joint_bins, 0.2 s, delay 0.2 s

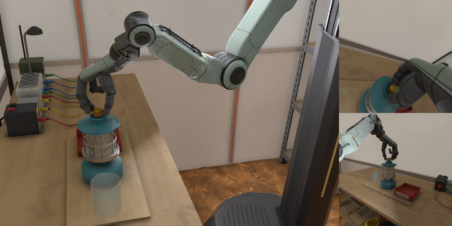R joints -34 30 94 -26 -97 39, 650 298 243, 0 2 -100, 97 -24 0, 32, tips 19 30 149, 30 81 150, 8 82 150, -13 48 80. Torso joints 655. Base. Camera 406 1183 698, 4 -89 -46, -100 -6 2

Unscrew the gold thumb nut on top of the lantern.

125 141 103 116 110 173 44 128 125 128 128 125 128 128 125 128 128 128 128 128 128 128 128
